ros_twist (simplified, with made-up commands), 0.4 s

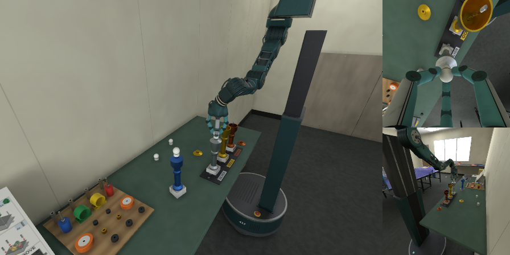R 163 539 263, -1 0 -100, -100 6 1, 25, tips 0 -20 154, 18 10 153, -18 11 152. Base. Camera -158 1252 697, 48 -74 -47, -83 -55 1

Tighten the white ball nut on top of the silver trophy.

twist: {linear: {x: 0.001, y: 0.002, z: 0.027}, angular: {x: 0.00, y: 0.00, z: -0.91}}
gripper: {position: 0.013}
thumb: {thumb_x: 0.000, thumb_y: 0.000, thumb_z: 0.000}
index: {index_x: 0.000, index_y: 0.000, index_z: 0.000}
middle: {middle_x: 0.000, middle_y: 0.000, middle_z: 0.000}
cmd_vel: {linear: {x: 0.000, y: 0.000}, angular: {z: 0.000}}
